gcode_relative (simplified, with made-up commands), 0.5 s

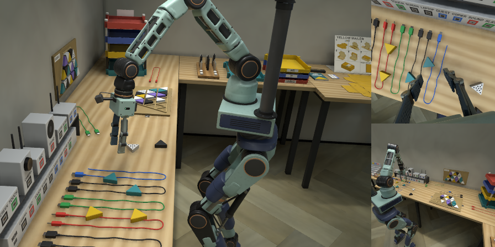R 431 372 138, 7 13 -99, 68 -73 -5, 64. Base. Camera -25 1461 788, 17 -89 -43, -97 -22 7

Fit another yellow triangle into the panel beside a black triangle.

G91 G1 X-8.3 Y117.6 Z-11.1
